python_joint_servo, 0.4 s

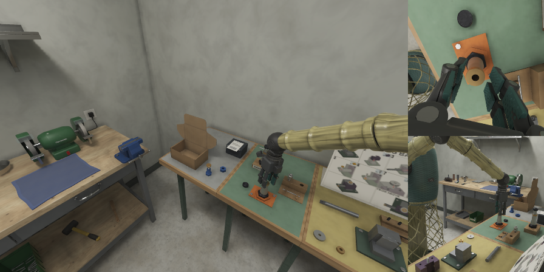R joints 116 1 46 84 -53 -55 5, 771 139 113, 0 0 -100, 83 -56 0, 42. Torso joints 732. Camera 122 53 723, 69 51 -52, 59 -81 0
arm.servo_j([2.016, 0.016, 0.810, 1.474, -0.933, -0.959, 0.092])
arm.gripper.move(0.042)
torso.move(0.732)

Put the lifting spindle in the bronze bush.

arm.servo_j([2.028, 0.020, 0.814, 1.475, -0.924, -0.970, 0.086])
